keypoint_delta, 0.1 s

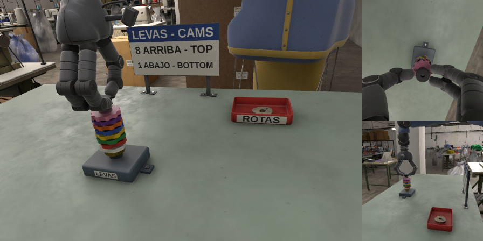R -153 167 422, 0 100 0, -17 0 -98, 32, tips 0 -29 159, 15 25 160, -15 25 160. Camera 315, -4 46 89, 100 8 0

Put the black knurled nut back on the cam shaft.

R498499500478500503525500496t500500500i500501500m500501500
